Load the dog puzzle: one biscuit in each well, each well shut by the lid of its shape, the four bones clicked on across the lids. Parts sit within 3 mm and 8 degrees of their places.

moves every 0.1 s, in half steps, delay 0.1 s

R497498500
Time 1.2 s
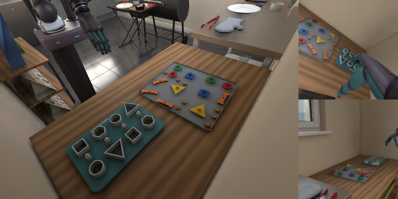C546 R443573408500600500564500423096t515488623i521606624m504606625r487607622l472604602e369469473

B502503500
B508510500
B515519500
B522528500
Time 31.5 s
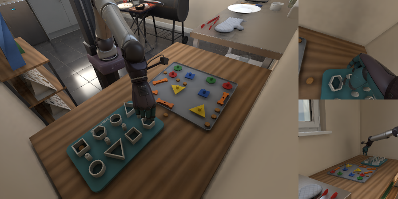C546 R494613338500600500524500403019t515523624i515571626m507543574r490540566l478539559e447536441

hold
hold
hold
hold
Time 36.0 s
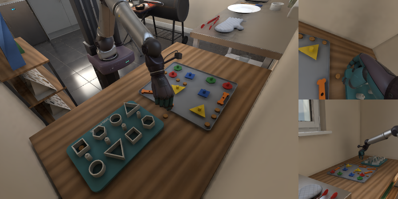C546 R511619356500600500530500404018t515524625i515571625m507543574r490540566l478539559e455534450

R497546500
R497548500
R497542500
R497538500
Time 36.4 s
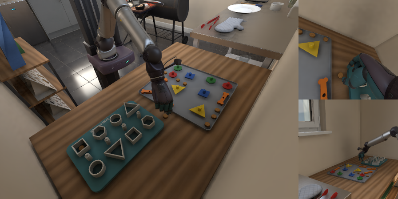C546 R511627356500600500529500404018t515524625i515571625m507543574r490540566l478539559e457536448

R497540500
R497544500
R499542502
R499532502
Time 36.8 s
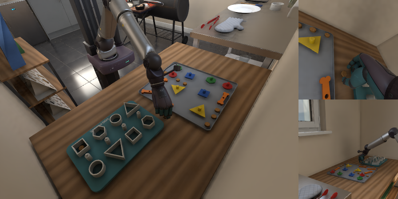C546 R511635356500600500529500404018t515524625i515571625m507543574r490540566l478539559e459539447

R499518502
hold
hold
hold
Rt500506500i500497501
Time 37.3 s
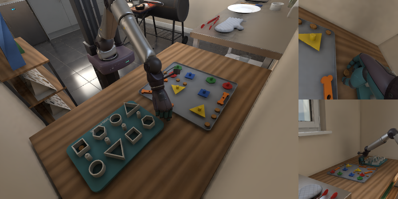C546 R511638356500600500530500404018t515524625i515571625m507543574r490540566l478539559e460540446

hold
Rt500507499i500496500
Rt500506500i500493500
hold
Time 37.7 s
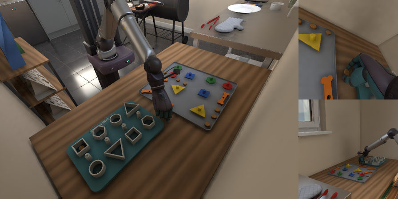C546 R511638356500600500530500404011t515530624i515569626m507543574r490540566l478539559e460540446

Rt500504500i501493500
Rt500502499i501495499
Rt500507497i501491497m500500498r500500498l501500499
Rt501511496i502487496m500500497r500500497l501501497
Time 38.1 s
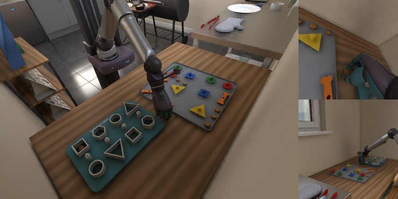C546 R511638356500600500530500404008t515532625i515566627m507543574r490540566l478539559e460540446

Rt501513496m500500497
R497490500m500500497r500500497
R499470502t501512497m500500497r500500497l500500498
R497436500m500500497l500500498
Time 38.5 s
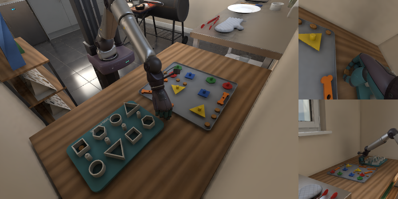C546 R511638356500600500529500404007t515532624i516565626m507543571r490540563l479540556e460540446

R496406499m500500497r500500497l500501498
R478402482
R451422458m500500497r500501497l500501498
R424450434501504498500
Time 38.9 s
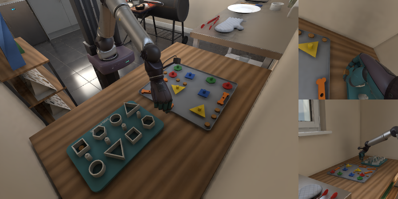C546 R509623354500600500529500404007t515532624i516565626m507543567r490540560l479541554e456536448

R409470421501508498500m500500497r500501498l500501498
R403484419501510498500
R401494418500512500500t502512496m500501498r500501498l500501498
R403498419500514500500
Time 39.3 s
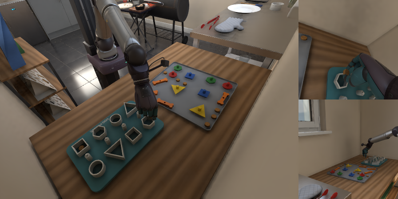C546 R494618340500600501525500403007t515532624i516565626m507544564r490541557l478542552e448536442

R404498417498516499500
R403498419498516499500t501511497m500501499r499502499
R401498418497514500500
R403500419499514502500
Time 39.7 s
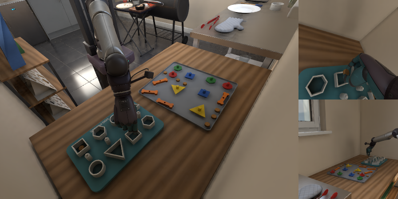C546 R477618325501600500516500401008t516532624i516565626m507545563r490543556l478542551e443541434

R404500417500514500500
R404498417500514500500
R404498417500514500500
R410500424498516499500
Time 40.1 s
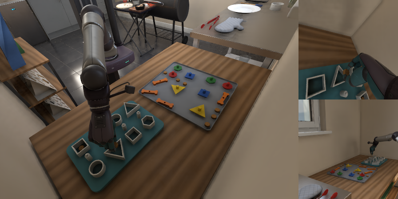C546 R462618311500600500508500400008t516532624i516565626m507545563r490543555l478542551e437549424

R420504433498516499500
R437510450499514502500
R460514469499512502500
R482518484
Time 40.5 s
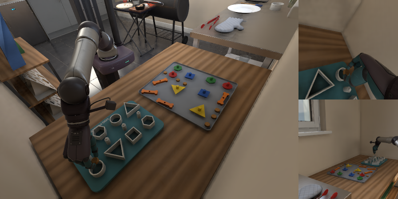C546 R446619298500600500498500400008t516532624i516565626m507545563r490543555l478542551e432561414

R493516495498504499500
R497514500
R499508502
R500504503
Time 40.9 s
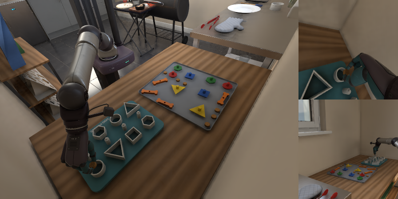C546 R444622296501600500496500400008t516532624i516565626m507545563r490543555l478542551e432565412

hold
hold
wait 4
R500496503t502512497
hold
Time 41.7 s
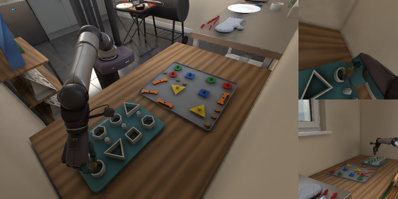C546 R445623296501600500496500400008t516532624i516565626m507545563r490543555l478542551e432565412

hold
R501508506
R501518508
R501522506
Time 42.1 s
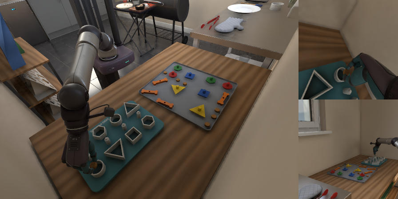C546 R445623296501600500496500400008t516532624i516565626m507545563r490543555l478542551e432564412

R499516504
R499510502
hold
hold
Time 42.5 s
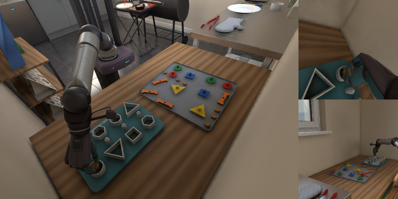C546 R445626297501600500496500400008t516532624i516565626m507545563r490543555l478542551e432564412

R500498503
hold
Rt501509497i501491497
Rt500503499i500497499
Rt500499500i500501500
R499496502t500497500i500503500
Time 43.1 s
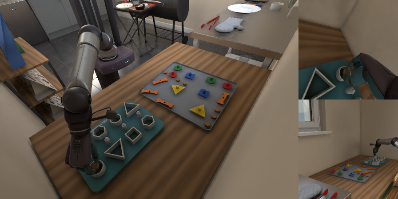C546 R445627297501600500496500400008t516532624i516565625m507545563r490543555l478542551e433564412

Rt500495500i500505500
Rt500492500i500506500m500499505r500498504l500498503
Rt499494500i500502500m500498507l501497505
Rm500499508r500498507l501498506
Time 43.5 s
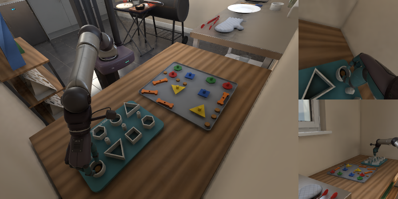C546 R445626297501600500496500400014t516528624i515569626m507545563r490543556l478542551e432564412

Rm499500506r500500504
R500496503m499500505r500500502l500500503
Rm500500502r500500502
Rm500500502r500500502l500500502
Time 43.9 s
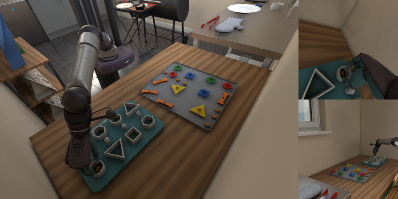C546 R445626297501600500496500400019t515523624i516571626m506544572r490541562l478540557e432564412

hold
Rr500500502
hold
Rl501499501
R499494504r500499501
R498478503
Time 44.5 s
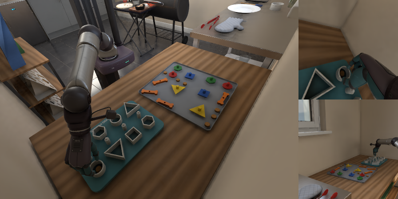C546 R445626297501600500496500400019t515523624i516571626m506543574r490541565l478539559e433564412

R498460503
R496446502
R496444502
R490454503
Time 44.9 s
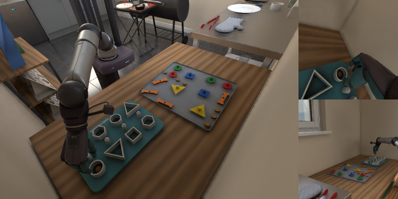C546 R444619297501600500496500400019t515523624i516571626m506543574r490540566l479539560e432563413

R486468502
R489484502500500503500
R494494501
hold
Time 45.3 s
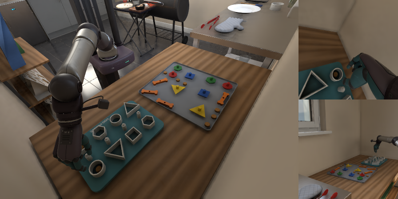C546 R443614297500600500496500400019t515523624i516571626m506543574r490540566l479539560e431562413

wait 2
Rt504502500i499503500m500500501
Rt528516497i500524499m499502517r500499505l500500501
Rt548536485i504550490m498527545r499509534l500500513
Rt547553468i508561478m497579545r494551554l492522540
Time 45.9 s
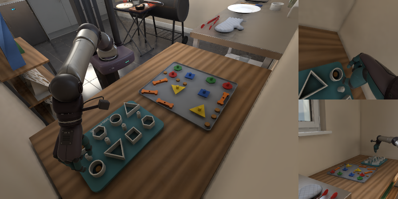C546 R442614297499600500495500400018t523526625i515577626m506543578r490540567l479539560e431563413

Rt521561457i508545476m499600516r493596531l481563538
Rt494551461i508524481m500584482r494595497l480581512
Rt487528478i505509491m501540476r497558477l485559490
Rt491508495i502500500m501512489r500516489l496522487
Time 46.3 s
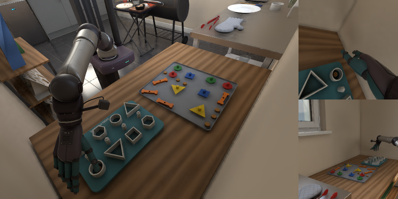C546 R443615297499600500495500400031t569593581i524638603m504640615r483625613l462594604e431563413

Rt498493507i494478518m500481513r500496504
Rt494478513i490444529m499432521r502456521l502482509
Rt483465512i493419522m501400490r505413503l512441507
Rt470456502i497430508m502418459r507411465l518428482
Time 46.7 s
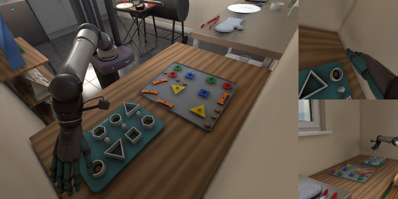C546 R442615297499600500495500400014t557594583i520619618m504627621r483630610l458613594e431563413

Rt470461494i500461498m504459451r506443449l515444459
Rt480477494m502490473l511478462
Rt490490495i500496499m500498491
Rt496498497r500500494l501500495
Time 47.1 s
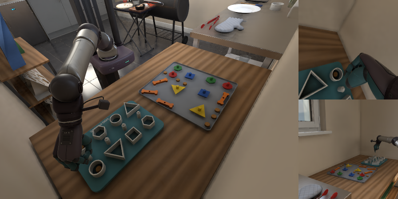C546 R442614297499600500495500400000t526547584i517553626m506544577r490540572l477539565e431563413

R503512502t498498499i500497499
R513534502t499498499i500497499
R522552501
R524560500498500499500i500499500
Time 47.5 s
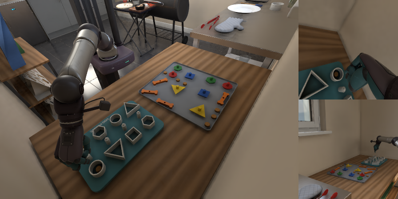C546 R443617297499600500495500400000t521545581i517549625m506544575r490540566l478539560e432563413

R519552501
R510538503
R503520502
R500510503
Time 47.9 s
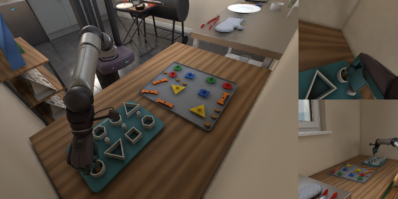C546 R447626296500600500495500400000t521544580i517547624m506544575r490540566l478539560e434565412

hold
hold
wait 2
R499502502
R499506502
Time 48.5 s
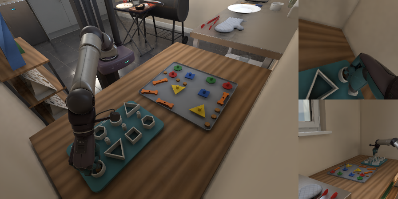C546 R447628297500600500495500400000t521544580i517547624m506544575r490540566l478539560e434565412

R499510502
R500510503
R500512503
R500512503
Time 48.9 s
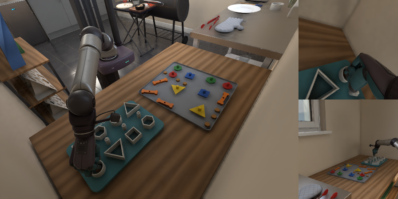C546 R447629296500600500495500400000t521544580i517547624m506544575r490540566l478539560e434566412

R500512503
R500510503
hold
R499498502i500502501
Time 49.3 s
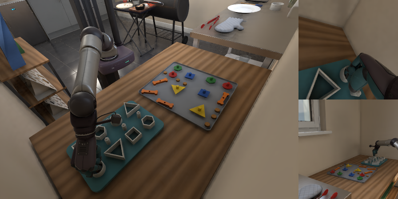C546 R447631296500600499495499400000t521544580i517546624m506544575r490540566l478539560e434566412

hold
hold
Ri499502501
hold
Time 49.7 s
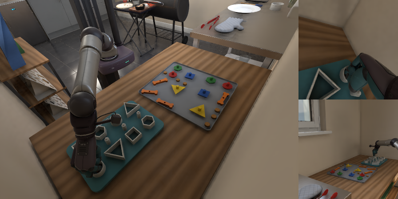C546 R447631296500600499495499400000t521544580i518547624m506544575r490540566l478539560e434566411

Ri499502501
hold
hold
R500500503
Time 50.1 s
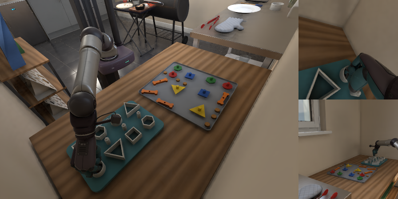C546 R447631296500600500495500400000t521544580i517548624m506544575r490540566l478539560e434566411

R499502504
R498502503
R495502504
R493502503
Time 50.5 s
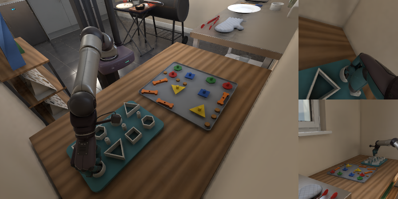C546 R447631297500600499495499400000t521544580i517548625m506544575r490540566l478539560e434566412

R493502503
hold
R496500502i500501500
R498496503
